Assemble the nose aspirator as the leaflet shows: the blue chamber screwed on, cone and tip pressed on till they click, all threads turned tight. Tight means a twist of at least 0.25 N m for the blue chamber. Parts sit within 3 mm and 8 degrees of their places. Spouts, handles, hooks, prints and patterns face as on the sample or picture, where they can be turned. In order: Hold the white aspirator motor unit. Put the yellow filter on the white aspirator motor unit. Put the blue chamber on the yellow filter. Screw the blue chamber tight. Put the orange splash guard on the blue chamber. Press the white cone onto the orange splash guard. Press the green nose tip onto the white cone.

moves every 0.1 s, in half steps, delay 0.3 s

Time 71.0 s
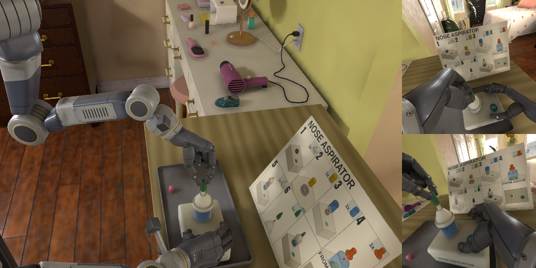C540 R506696388507557582598481505071t515504624i521590625m504589625r487590621l479583610e409644323 L504668405513588455403500474000t515462624i516442625m506455562r490458556l478458551e397646432

Rl495496501
L500498500
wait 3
L498506499505500503500
Rr499500501 L499510497509500505500
L499512497
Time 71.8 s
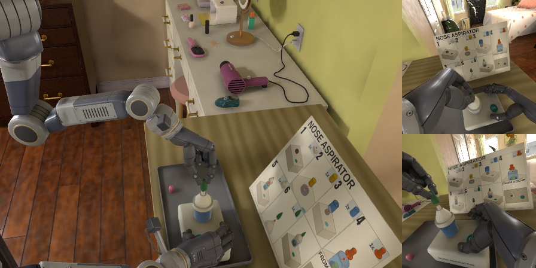C540 R506696388507557582598481505071t515504624i521590625m504589625r488591621l479583609e409644323 L504668405513588454403500474000t515462624i516442625m506455562r490458556l478458551e398646432

L498514499
Rr499500500l494496501 L496520500
L493528501
L493538501
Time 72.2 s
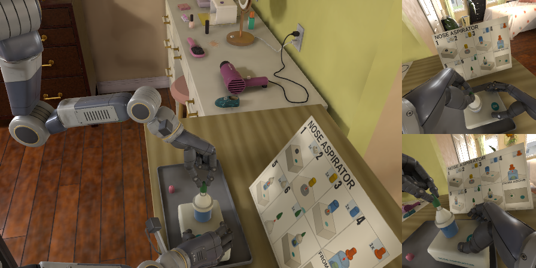C540 R506696388507557582598481505071t515504624i521590625m504589625r488591622l479583610e409644323 L504670405511590458403500474000t515462624i516442625m506455562r490458556l478458551e398646431

L493536501t500488496i502514495r500499500
Rl495495501 L492540503e493498519
Rr499499500 L489546503e493498519
Rl495494501 L489548503e495498511
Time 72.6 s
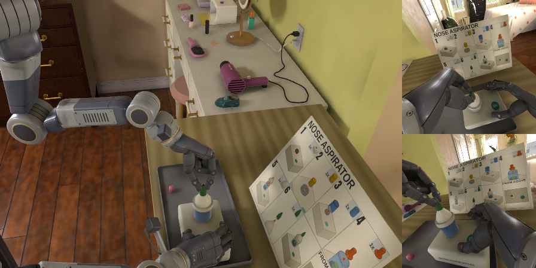C540 R506696388507557582598481505071t515504624i521590625m504589625r487591622l478583609e410644323 L504673404512590457404501474000t517462624i516442625m506455562r490458556l478458551e397645433

L492544503e497500505
Rr500498500l495493502 L495534502e503500499
L497524501e507502495
Rr500498500 L500514500e509502491
